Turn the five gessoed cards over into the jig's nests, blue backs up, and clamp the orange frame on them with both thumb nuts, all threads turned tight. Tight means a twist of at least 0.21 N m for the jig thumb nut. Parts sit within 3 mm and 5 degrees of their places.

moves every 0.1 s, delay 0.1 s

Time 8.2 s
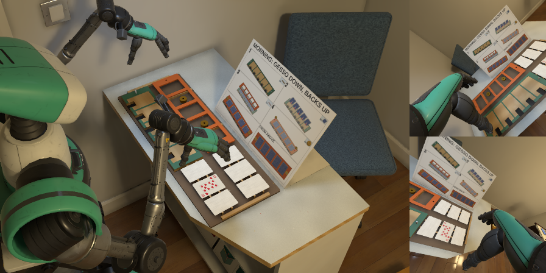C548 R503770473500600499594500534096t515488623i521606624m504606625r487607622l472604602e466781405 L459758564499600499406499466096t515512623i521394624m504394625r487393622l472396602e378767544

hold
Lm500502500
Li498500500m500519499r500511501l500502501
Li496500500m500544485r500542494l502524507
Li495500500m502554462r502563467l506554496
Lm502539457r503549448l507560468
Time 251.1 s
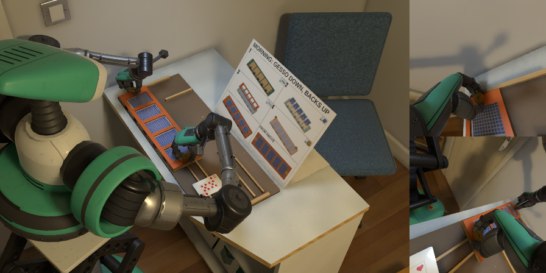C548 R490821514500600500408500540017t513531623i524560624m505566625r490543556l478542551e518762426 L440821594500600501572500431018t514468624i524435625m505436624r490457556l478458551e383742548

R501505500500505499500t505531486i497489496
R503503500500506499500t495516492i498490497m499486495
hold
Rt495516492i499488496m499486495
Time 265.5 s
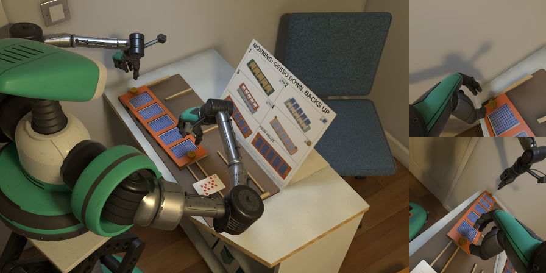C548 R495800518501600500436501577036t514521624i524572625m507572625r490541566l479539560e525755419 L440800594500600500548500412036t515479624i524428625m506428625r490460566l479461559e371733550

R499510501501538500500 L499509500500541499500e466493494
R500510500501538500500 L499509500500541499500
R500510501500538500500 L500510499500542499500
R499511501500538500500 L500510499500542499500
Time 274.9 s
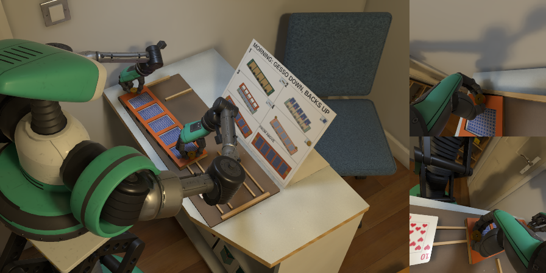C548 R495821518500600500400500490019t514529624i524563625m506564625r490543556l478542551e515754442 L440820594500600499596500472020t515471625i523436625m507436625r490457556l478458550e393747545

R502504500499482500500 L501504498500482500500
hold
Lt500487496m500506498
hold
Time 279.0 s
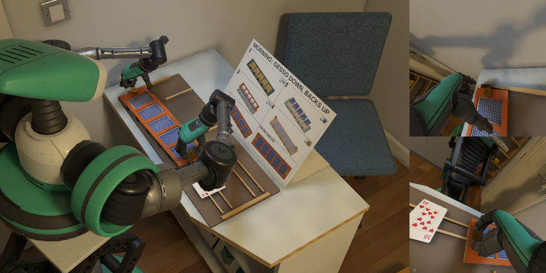C548 R495820518500600499405500468020t514529624i524563625m506564625r490543556l478542551e511751451 L444812587501600499594499465071t515512623i515394624m506457574r490460566l478461559e391745547

L520506462499528498500e490500501
L517508467498526498500e493502500
L512511476498522499500
L508510484499518499500
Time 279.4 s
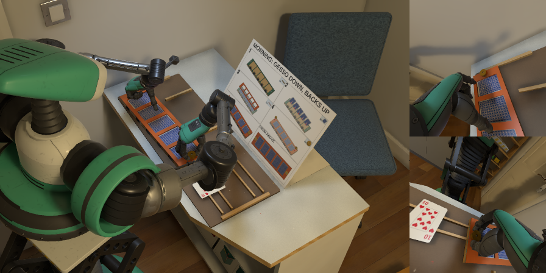C548 R495820518500600499405500468020t514529624i524563625m506565625r490543556l478542551e510751451 L451814573502600497577496436071t515512623i515394624m506457574r490460566l478461559e387745547

L504510491500513499500
L502507496500509499500
L501505499
hold
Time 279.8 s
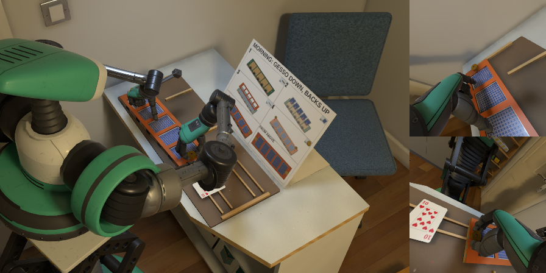C548 R495820518500600499405500468020t514529624i524563625m506565625r490543556l478542551e510751451 L454818567503600496559495419071t515512623i515394624m506457574r490460566l478461559e385745547

hold
hold
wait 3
Rt503512497m500493498 L499503499
L498507499
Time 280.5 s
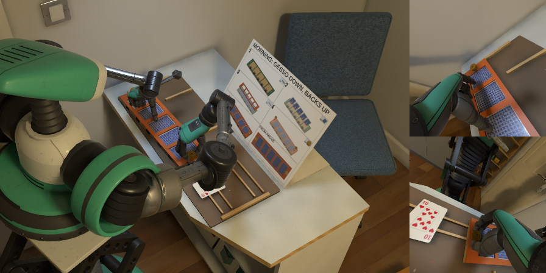C548 R495820518500600499405500468020t514529624i524563625m506565625r490543556l478542551e510751451 L454819567503600496558495419071t515512623i515394624m506457574r490460566l478461559e385746547

L498508499
L499506499
L500504499
L500503499
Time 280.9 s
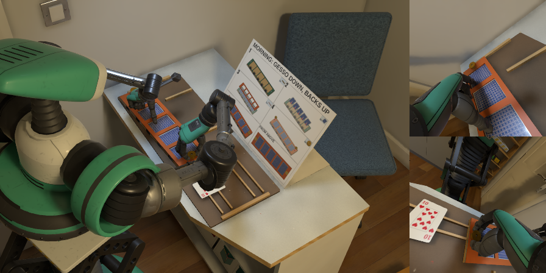C548 R495820518500600499405500468020t515529625i524563625m506564625r490543556l478542551e510751451 L453822567503600496558495419071t515512623i515394624m506457574r490460566l478461559e385747547

L500502500
hold
L500501500
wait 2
L500500499
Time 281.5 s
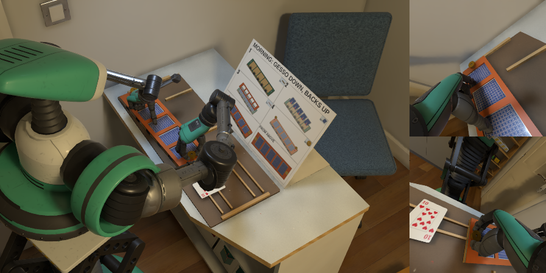C548 R495820518500600499405500468020t515529625i524563625m506565625r490543556l478542551e510751451 L453822567503600496558495419071t515512623i515394624m506457574r490460566l478461559e385747546

L499500499
L498501498
L498501498
L498500498
L498500498
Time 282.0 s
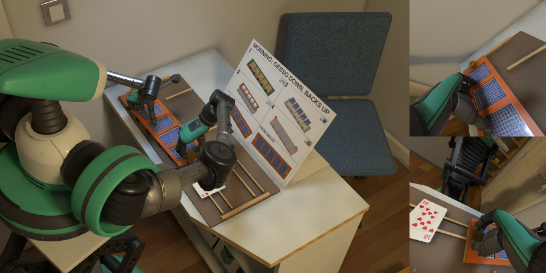C548 R495820518500600499405500468020t515529625i524563625m506564625r490543556l478542551e510751451 L453822566503600496558495419072t515512623i516394623m506457574r490460566l478461559e384747546

L498500499i499501500
L499500499
L499500499i499501500
L499500498
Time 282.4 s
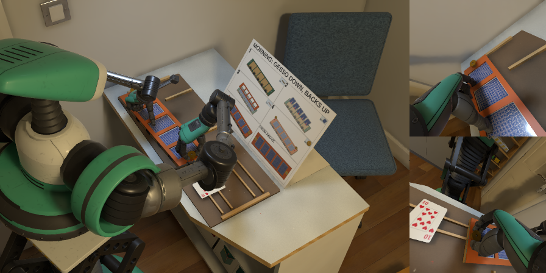C548 R495820518500600499405500468020t515529625i524563625m506564625r490543556l478542551e510751451 L452822566503600496558495419072t515512623i515394623m506457574r490460566l478461559e384747547

Li500501500
Li500502500
Li500503501
Li500504501
L500500500i500505502
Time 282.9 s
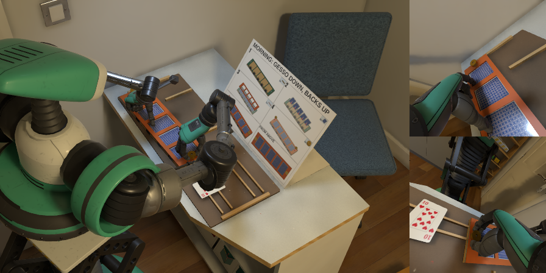C548 R495820518500600499405500468020t515529625i524563625m506564625r490543556l478542551e510751451 L452822565503600496558495419071t515512623i515395623m506457574r490460566l478461559e383747547

Li500506502
Li500507502
Li500507502
Li501506502
Li501506501
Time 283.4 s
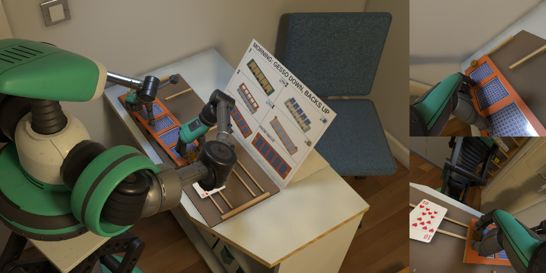C548 R495820518500600499405500468020t515529625i524563625m506564625r490543556l478542551e510751451 L451822566503600496558495419069t515512623i515399625m506457574r490460566l478461559e383747547

Li501506501
Li501505501
hold
Li501506501
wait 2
Li500507502
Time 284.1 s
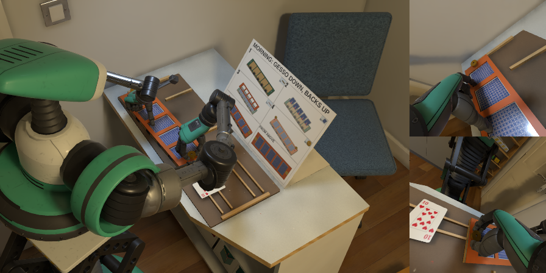C548 R495820518500600499405500468020t515529625i524563625m506564625r490543556l478542551e510751451 L451822566503600496558495419068t515512623i515401625m506457574r490460566l478461559e383747547

hold
Li500508502
Li501508502
L501502499
L501502500i501507501
L500502500i501506501
L500503500i501505501
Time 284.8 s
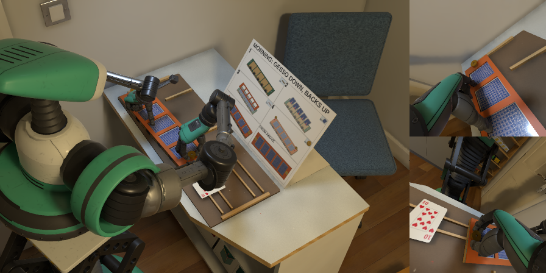C548 R495820518500600499405500468020t515529625i524563625m506564625r490543556l478542551e510751451 L451822566503600496558496419068t515512623i515402626m506457574r490460566l478461559e383747547

hold
L499503499
hold
L498503499i501504501
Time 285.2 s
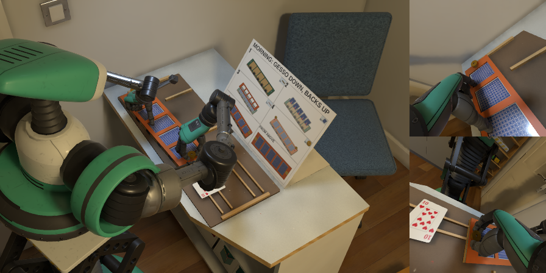C548 R495820518500600499405500468020t515529625i524563625m506564625r490543556l478542551e510751451 L451822566503600497558496419067t515512623i516403626m506457574r490460566l478461559e383747547

L498503499
L498503499
Li499503500
hold
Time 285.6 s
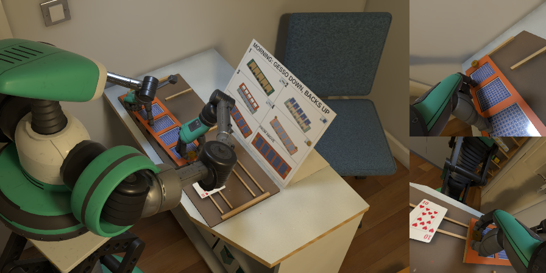C548 R495820518500600499405500468020t515529625i524563625m506564625r490543556l478542551e510751451 L450822566503600497558496419067t515512623i517403626m506457574r490460566l478461559e382747547

L499503499
hold
Rt501512497i498492498m500492497 Li498503501
hold
Li498504501
hold
